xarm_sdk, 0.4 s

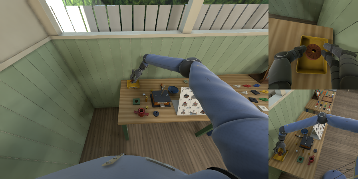R 976 122 859, -2 51 -86, 98 19 9, 52, tips 0 -34 178, 15 43 178, -15 38 187. Base. Camera 139 5 1614, 67 8 -74, 11 -99 0
arm.set_servo_cartesian([976.3, 122.2, 858.9, 173.7, -29.9, 104.3])
arm.set_gripper_position(289)
arm.move_thumb(0.0, -34.0, 178.3)
arm.move_index(15.2, 42.7, 177.8)
arm.move_middle(-15.2, 37.9, 186.9)
base.move(0.0, 0.0, 0.0)

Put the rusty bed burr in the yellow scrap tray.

arm.set_servo_cartesian([983.7, 120.0, 825.1, 173.5, -29.6, 102.9])
arm.set_gripper_position(207)
arm.move_thumb(0.0, -24.6, 176.4)
arm.move_index(15.2, 42.6, 177.8)
arm.move_middle(-15.2, 22.2, 184.7)
